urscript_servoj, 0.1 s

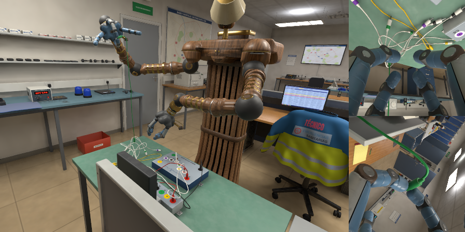R joints 61 79 -42 94 125 -85 -14, 667 -300 749, 24 89 -39, 40 28 87, 4, tips 0 -10 162, 129 0 171, 1 13 163, -116 0 177. L joints 27 75 -107 125 41 -63 8, 533 -139 198, 31 -45 -83, 24 89 -39, 38, tips 0 29 179, 28 0 179, 0 -29 179, -29 0 179. Torso joints 398. Base. Camera 1219 665 661, -70 -65 -30, -69 72 5
servoj([1.0685, 1.3830, -0.7262, 1.6397, 2.1837, -1.4920, -0.2466]) # right
rq_move(250) # right
set_thumb([0.000, -0.010, 0.162]) # right
set_index([0.129, 0.000, 0.171]) # right
set_middle([0.001, 0.013, 0.163]) # right
set_ring([-0.116, 0.000, 0.177]) # right
servoj([0.4723, 1.3056, -1.8714, 2.1769, 0.7171, -1.0976, 0.1482]) # left
rq_move(206) # left
set_thumb([0.000, 0.029, 0.179]) # left
set_index([0.028, 0.000, 0.179]) # left
set_middle([0.000, -0.029, 0.179]) # left
set_ring([-0.029, 0.000, 0.179]) # left
set_torso([0.398])
set_base([0.000, 0.000, 0.0000])

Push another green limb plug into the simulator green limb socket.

servoj([1.0563, 1.4052, -0.7075, 1.6204, 2.1908, -1.4957, -0.2337]) # right
rq_move(255) # right
set_thumb([0.000, 0.005, 0.149]) # right
set_middle([0.000, -0.011, 0.142]) # right
servoj([0.4462, 1.2581, -1.8855, 2.1521, 0.6359, -1.0836, 0.1646]) # left
set_thumb([0.000, 0.028, 0.179]) # left
set_index([0.029, 0.000, 0.179]) # left
set_base([0.000, 0.000, 0.0003])
